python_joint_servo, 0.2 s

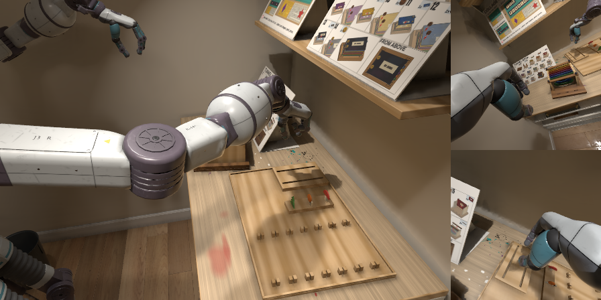R joints 91 23 -77 57 51 -54 58, 1007 -121 210, 10 21 -97, 97 -23 5, 17, tips 21 32 153, 23 84 155, 9 55 93. L joints 73 81 -36 124 75 -76 34, 588 393 462, 11 -1 -99, -99 11 -11, 30, tips 21 -33 153, 30 -83 155, 6 -83 155. Torso joints 533. Base. Camera 407 -855 746, 34 77 -54, 90 -44 -5
right.servo_j([1.591, 0.403, -1.336, 0.992, 0.894, -0.949, 1.004])
right.gripper.move(0.017)
right.move_thumb(0.021, 0.032, 0.153)
right.move_index(0.023, 0.084, 0.155)
right.move_middle(0.009, 0.055, 0.093)
left.servo_j([1.277, 1.418, -0.620, 2.172, 1.305, -1.322, 0.602])
left.gripper.move(0.030)
left.move_thumb(0.021, -0.033, 0.153)
left.move_index(0.030, -0.083, 0.155)
left.move_middle(0.006, -0.083, 0.155)
torso.move(0.533)
base.move(0.000, 0.000, 0.000)

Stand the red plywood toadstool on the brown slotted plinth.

right.servo_j([1.562, 0.454, -1.318, 0.968, 0.900, -0.916, 1.025])
right.gripper.move(0.012)
right.move_thumb(0.021, 0.035, 0.153)
right.move_index(0.023, 0.079, 0.155)
right.move_middle(0.009, 0.054, 0.092)
left.servo_j([1.280, 1.417, -0.619, 2.172, 1.305, -1.325, 0.601])
